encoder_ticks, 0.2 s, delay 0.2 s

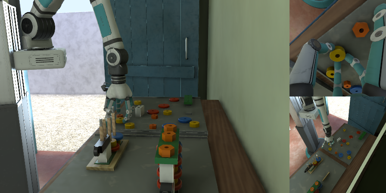R joints 42 41 122 0 17 -19, 373 -280 31, 0 0 -100, 92 -39 0, 34, tips 0 -25 145, 103 -33 138, 15 20 146, -15 20 146, -103 -33 137. Torso joints 771. Base. Camera 213 -1340 358, 24 95 -22, 97 -25 -3
2524,2517,3432,2046,2242,1834,34,0,-25,145,103,-33,138,15,20,146,-15,20,146,-103,-33,137,771,0,0,2048

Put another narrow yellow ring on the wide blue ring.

2569,2433,3425,2047,2333,1788,19,0,-19,143,92,-30,144,11,15,143,-11,14,144,-92,-30,144,771,0,0,2048
